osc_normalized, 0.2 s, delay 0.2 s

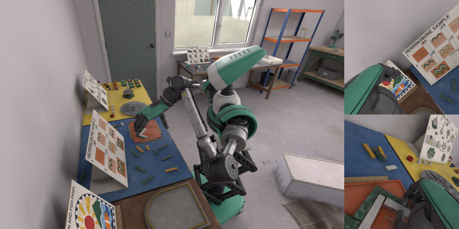R 604 -252 10, 18 6 -98, 90 -42 14, 4, tips 18 33 107, 18 58 108, 6 45 63, -10 43 56, -22 41 51. L 445 318 404, 0 0 -100, -98 -19 0, 96, tips 15 12 123, 21 -106 124, 4 -106 125, -13 -107 122, -28 -104 102. Base. Camera 383 881 837, -2 -84 -55, -100 1 3

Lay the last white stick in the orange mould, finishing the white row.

[0.001, 0.007, 0.001, 0.009, -0.005, 0.001, 1.00, 0.000, 0.000, 0.000, 0.000, 0.000, 0.000, 0.000, 0.000, 0.000, 0.000, 0.000, 0.000, 0.000, 0.000, 0.000, 0.000, 0.000, 0.000, 0.000, 0.000, 0.000, -1.00, 0.000, 0.000, 0.000, 0.000, 0.000, 0.000, 0.000, 0.000, 0.000, 0.000, 0.000, 0.000, 0.000, 0.000, 0.000, 0.000, 0.000, 0.000]
